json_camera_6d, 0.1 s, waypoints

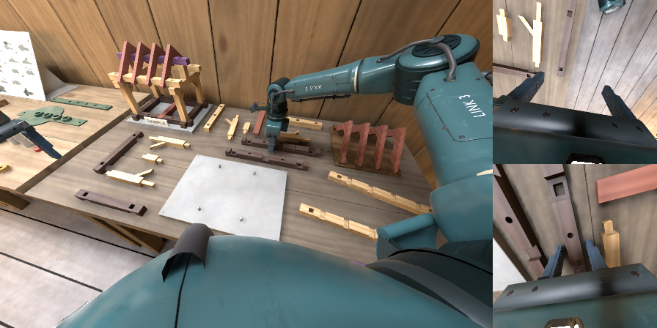R 100 -77 639, 0 67 74, 25 -72 65, 42. L -451 20 331, 0 67 75, -25 72 -64, 110. Base. Head -15 48. Camera 443, 0 -67 -74
{"right": {"position": [0.100, -0.077, 0.639], "rotation": [-0.969, -0.182, 0.169, 0.248, -0.720, 0.648], "gripper": 0.042}, "left": {"position": [-0.451, 0.020, 0.331], "rotation": [0.968, 0.186, -0.171, -0.253, 0.722, -0.644], "gripper": 0.110}, "base": [0.000, 0.000, 0.000], "head": [-0.263, 0.838]}

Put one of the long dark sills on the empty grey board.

{"right": {"position": [0.099, -0.074, 0.641], "rotation": [-0.969, -0.178, 0.168, 0.245, -0.723, 0.646], "gripper": 0.000}, "left": {"position": [-0.451, 0.021, 0.331], "rotation": [0.968, 0.186, -0.171, -0.253, 0.723, -0.644], "gripper": 0.110}, "base": [0.001, 0.000, 0.001], "head": [-0.251, 0.822]}
